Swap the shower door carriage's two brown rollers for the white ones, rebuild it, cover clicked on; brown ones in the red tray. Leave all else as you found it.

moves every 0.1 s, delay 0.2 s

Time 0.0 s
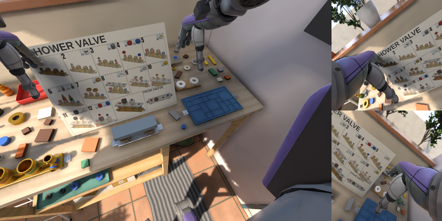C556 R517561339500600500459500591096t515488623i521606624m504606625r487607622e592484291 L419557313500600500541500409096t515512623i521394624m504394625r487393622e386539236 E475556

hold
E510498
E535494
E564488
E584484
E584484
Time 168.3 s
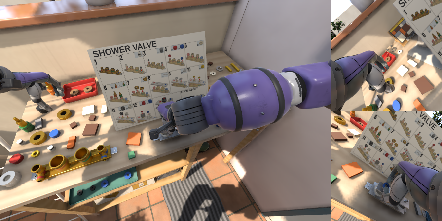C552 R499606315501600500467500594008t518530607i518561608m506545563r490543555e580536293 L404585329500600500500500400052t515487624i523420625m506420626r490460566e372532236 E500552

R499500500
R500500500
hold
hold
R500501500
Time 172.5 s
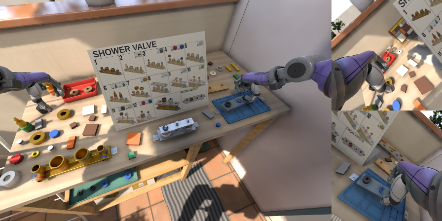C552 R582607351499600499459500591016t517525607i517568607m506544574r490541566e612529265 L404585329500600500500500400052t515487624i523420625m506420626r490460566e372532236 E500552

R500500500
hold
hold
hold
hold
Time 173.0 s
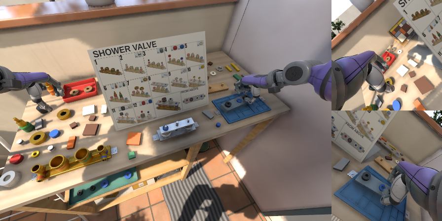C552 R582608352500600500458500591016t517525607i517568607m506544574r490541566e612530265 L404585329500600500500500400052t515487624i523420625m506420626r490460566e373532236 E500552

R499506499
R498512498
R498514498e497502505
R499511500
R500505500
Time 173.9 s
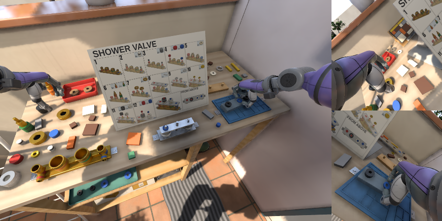C552 R581614351500600500458500591016t517525607i517568607m506544574r490541566e610531267 L404585329500600500500500400052t515487624i523420625m506420626r490460566e372532236 E500552

Rt501505499i501495500
hold
Ri501495500
Ri500495500
Rt500501500i500495500
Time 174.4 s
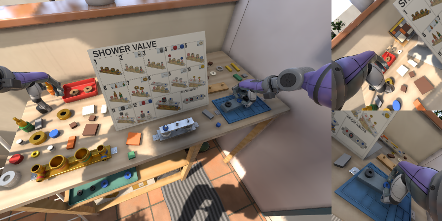C552 R581614351500600500458500591009t517530606i518564607m506544574r490541566e610531267 L404585329500600500500500400052t515487624i523420625m506420626r490460566e373532236 E500552

Rt500499500i500499500
Rt500502498i501498498m500500498r500500499
Rm500500497r500500497
Rt500502499m500500497
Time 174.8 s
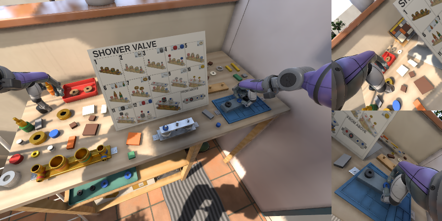C552 R581613351500600500458500591008t518530606i518562607m506544573r490541565e610531267 L404585329500600500500500400052t515487624i523420625m506420626r490460566e373532236 E500552

R500499500t500504499i500495499m500500497r500500497
R500491500t500504499m500500497r500500497
R499482499t501505498i501494498m500500497
R492475496500501501500t500506497i501493497m500500497r500500497
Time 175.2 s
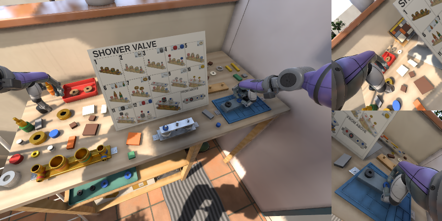C552 R581612351500600500458500591008t518530606i518562608m506544570r490541562e611530266 L404585329500600500500500400052t515487624i523420625m506420626r490460566e372532236 E500552

R483473491
R469480485500502500500m500500497r500501497
R458489479
R452495477499502500500t500506497i501492496m500500497r500501498e497491504
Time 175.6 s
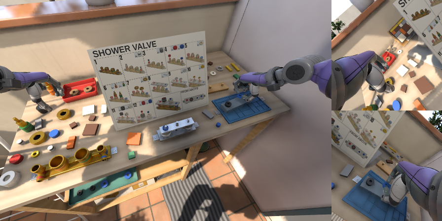C552 R574602347500600500460500592007t518531607i518562608m506544567r490541559e613525263 L404585329500600500500500400052t515487624i523420625m506420626r490460566e372532236 E500552

R450499475499503500500
R449500476m500501498r500501499
R451501476500502500500
R452500476500502501500
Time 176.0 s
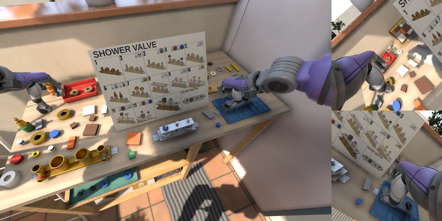C552 R552601337500600500462500593007t518531607i518562608m506544564r490542557e611524266 L404586329500600500500500400052t515487624i523420625m506420626r490460566e373532236 E500552

R451500476500502501500e483506521
R452501477499502500500e479504525
R454503478499502500500e476507526
R466507483500502500500e480510520
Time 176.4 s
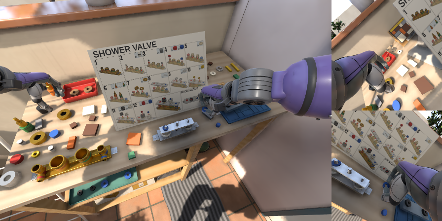C552 R531601327500600500465500594008t518531607i518562608m506545563r490543556e605526275 L404585329500600500500500400052t515487624i523420625m506420626r490460566e373532236 E500552

R478510489e485509514
R490508494
hold
hold
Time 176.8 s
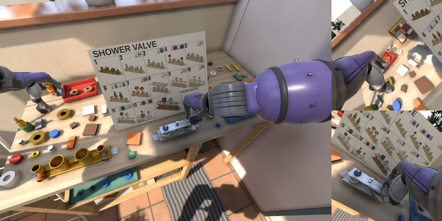C552 R521604322500600500467500594008t518531607i518562608m506545563r490543556e598530281 L404585329500600500500500400052t515487624i523420625m506420626r490460566e373532236 E500552

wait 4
R500501500
R501501501
R501503501
R500504501
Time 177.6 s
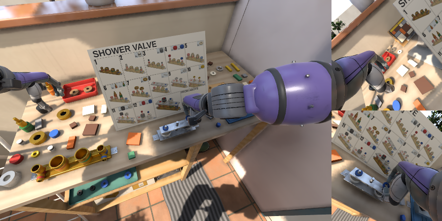C552 R521604322500600500467500594008t518531607i518562608m506545563r490543556e598530281 L404585329500600500500500400052t515487624i523420625m506420626r490460566e373532236 E500552

R500506500
R500506500
R500499500
hold
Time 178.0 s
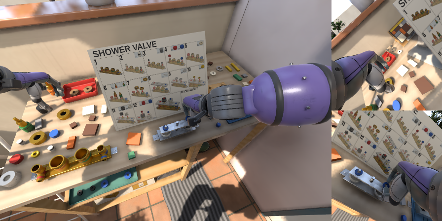C552 R521606322500600500467500594008t518531607i518562608m506545563r490543556e598531281 L404585329500600500500500400052t515487624i523420625m506420626r490460566e373532236 E500552

hold
hold
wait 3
R499501500
hold
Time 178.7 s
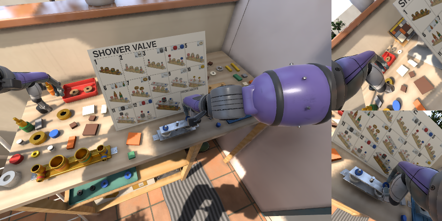C552 R521605322500600500467500594008t518531607i518562608m506545563r490543556e598531281 L404585329500600500500500400052t515487624i523420625m506420626r490460566e373532236 E500552

R500501499
R501501498
R502501499
R502501500
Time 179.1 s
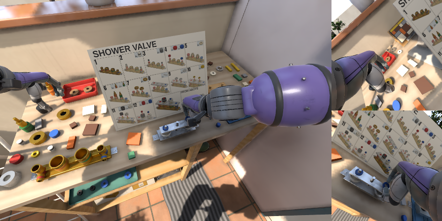C552 R521606322500600500467500594008t518531607i518562608m506545563r490543556e598531281 L404585329500600500500500400052t515487624i523420625m506420626r490460566e373532236 E500552

R501501501
R501501502
R500501503
R499501502
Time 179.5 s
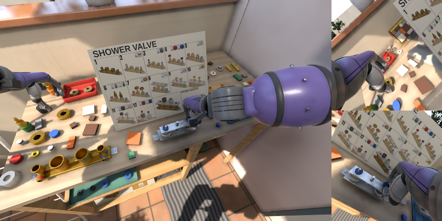C552 R521606322500600500467500594008t518531607i518562608m506545563r490543556e598531281 L404585329500600500500500400052t515487624i523420625m506420626r490460566e373532236 E500552

R498501501
R498501501
R498501500
R498501499
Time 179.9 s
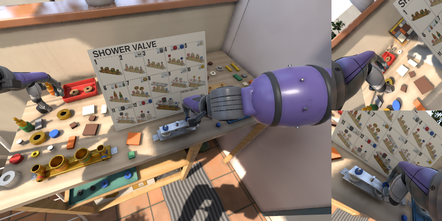C552 R521607322500600500467500594008t518530607i518561608m506545563r490543556e598532281 L404585329500600500500500400052t515487624i523420625m506420626r490460566e372532236 E500552

R499500499
R500500500
hold
hold
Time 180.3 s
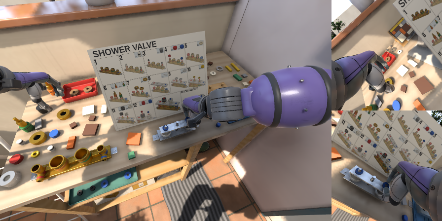C552 R521607322500600500467500594008t517530607i518561608m506545563r490543556e598532281 L404585329500600500500500400052t515487624i523420625m506420626r490460566e372532236 E500552

hold
R500501500
R500503500
R500504500
R500505500
R500505501
